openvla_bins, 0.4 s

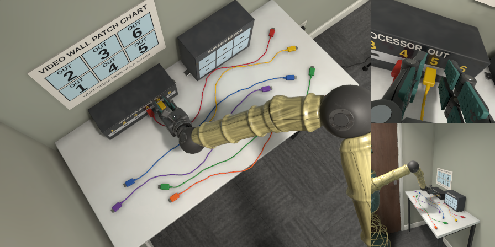R -83 -65 1202, -45 -52 73, 82 -55 12, 31. Base. Camera 1185, -8 -32 -94

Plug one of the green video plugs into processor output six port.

137 150 101 125 124 109 105 128 128 128
